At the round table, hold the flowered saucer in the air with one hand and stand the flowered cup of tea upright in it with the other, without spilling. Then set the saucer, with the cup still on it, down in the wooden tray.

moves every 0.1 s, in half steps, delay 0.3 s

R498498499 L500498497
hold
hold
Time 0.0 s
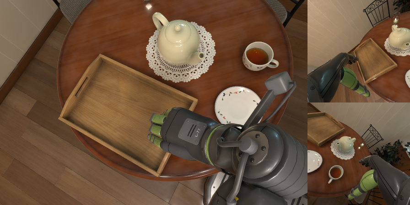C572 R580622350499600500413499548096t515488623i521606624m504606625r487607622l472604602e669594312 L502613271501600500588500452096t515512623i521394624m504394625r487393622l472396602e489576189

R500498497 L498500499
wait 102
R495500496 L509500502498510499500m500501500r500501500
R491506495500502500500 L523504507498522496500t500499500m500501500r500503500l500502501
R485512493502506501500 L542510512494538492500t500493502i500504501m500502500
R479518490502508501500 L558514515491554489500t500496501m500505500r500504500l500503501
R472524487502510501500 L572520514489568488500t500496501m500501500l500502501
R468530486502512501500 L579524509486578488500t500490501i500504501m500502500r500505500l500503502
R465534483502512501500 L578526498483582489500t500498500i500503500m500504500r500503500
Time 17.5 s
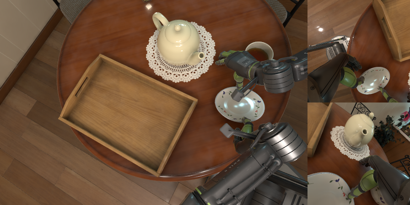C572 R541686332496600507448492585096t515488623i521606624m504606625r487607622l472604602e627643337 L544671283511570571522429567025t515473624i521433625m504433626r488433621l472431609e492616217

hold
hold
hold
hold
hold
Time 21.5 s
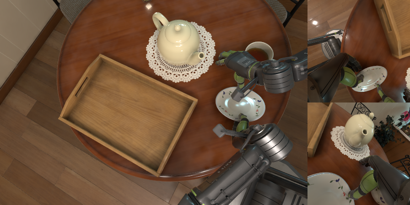C572 R541686331496600507448492585096t515491622i521606624m504606625r487607622l472604602e627644337 L544677289515561578517421559016t516468623i521437625m504437625r488436621l472433609e492625215

Lt499508502i500501501m500503501r500505500l500505500
Lm500504500
Li500504500m500505500r500505500l501505500
Li500505500m500505500r500505500l501506500
Lm500505500r500505500
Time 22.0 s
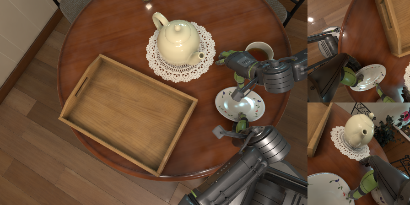C572 R541686332495600507448492585096t515491622i521606624m504606625r487607622l472604602e627644337 L545678290515558580517419556015t515468624i521439625m504438625r488438622l472436609e492627214

Li500505500m500505500r500505500l500505500
Li500505500m500505500r500505500l500504500
Lt500496499i500502499m500500499r500505500l500504500
Lt501488497i500504497m500501498
Lt502481494i499508496m500502498
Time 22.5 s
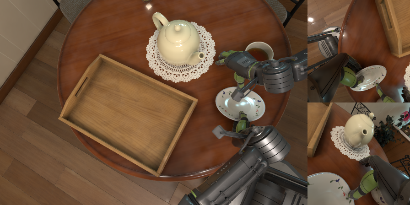C572 R541686332496600507448492585096t515491622i521606624m504606625r487607622l472604602e627644337 L545678290515559580517419556010t515471624i521445626m504446625r488446622l473444609e492627214

Lt502479492i499511495m500504498
Lt502482493i499512495m500505498
Lt502482494i499514495m501506498r500504498l500501500
Ll500502500
Lt502481493i499514494m501507497
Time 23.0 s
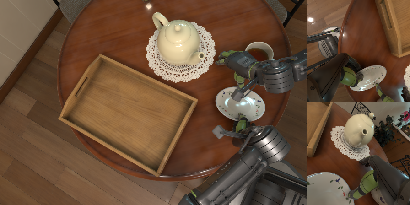C572 R541686332496600507448492585096t515491622i521606624m504606625r487607622l472604602e627644337 L544678290515559580517419556002t516464623i521447625m504448624r488450622l473448609e492627214

Lt502480492r501502499
Rt501501501
hold
R500496500
R500486503
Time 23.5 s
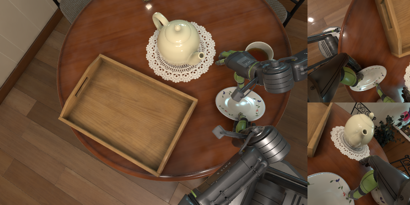C572 R541686332496600507448492585096t515491622i521606624m504606625r487607622l472604602e627644337 L544678290515559580517419556001t515465623i520448625m505449624r487452621l472450609e492627214

R502470507
R510448513t499497500 L500492497506500500500
R520432520500502500500t499496500 L497484497510500498500
R537432524498506499500t499496500 L495474496515500497500t501480492i500514494r500501500
R553444527497510497500 L493468496520500498500
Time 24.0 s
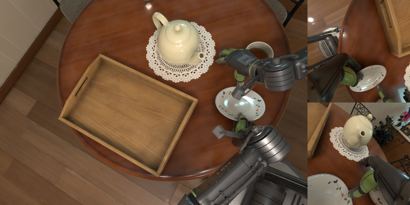C572 R541683333495600507448492585096t516493623i521606624m504606625r487607622l472604602e627642338 L544678290515559580517419556001t516464623i520448625m505449624r488452621l473450609e492627214

R566468530493518496500 L490464497523498498500
R568488531491522495500 L488464498525498498500
R553498524491518495500 L481472497524494499500
R534500516494512498500 L474482499521490500500
R515500507 L469490500519486503500
